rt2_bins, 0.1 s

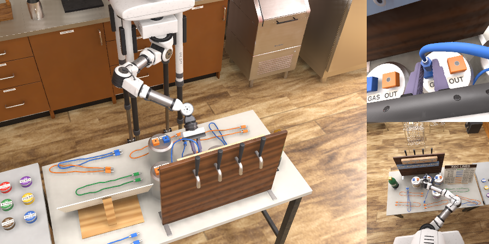R 863 -25 964, 74 -1 -67, -1 -100 0, 17. Base. Camera 2011 -556 2450, -66 26 -71, 36 93 1

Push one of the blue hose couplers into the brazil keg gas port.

0 128 128 127 128 128 128 255 128 128 128
